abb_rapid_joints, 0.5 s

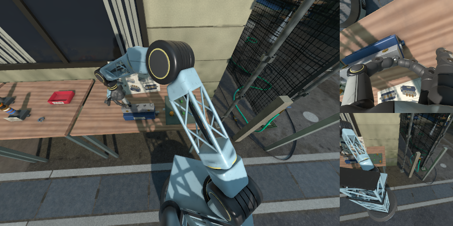R joints -45 48 26 77 -22 60 -6, 451 691 957, -1 -1 -100, 16 99 -1, 11, tips 0 -20 158, 30 107 170, 0 14 161, -30 106 172. Torso joints 485. Base. Camera 10 221 1626, 56 13 -82, 23 -97 0
MoveAbsJ [-44.8,48.0,26.3,77.3,-21.8,60.4,-6.4], vmax, fine, tool0;
g_MoveTo 10.7;
Set_thumb [0.0,-19.9,158.4];
Set_index [30.3,107.1,170.2];
Set_middle [0.0,14.1,160.7];
Set_ring [-30.3,106.0,171.6];
Set_torso [485.4];
Set_base [0.0,0.0,0.0];

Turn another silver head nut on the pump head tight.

MoveAbsJ [-52.1,46.0,13.6,77.5,-11.1,58.4,40.5], vmax, fine, tool0;
g_MoveTo 0.0;
Set_thumb [0.0,-14.6,155.9];
Set_index [30.3,94.7,176.1];
Set_middle [0.0,5.5,156.4];
Set_ring [-30.3,108.7,169.8];
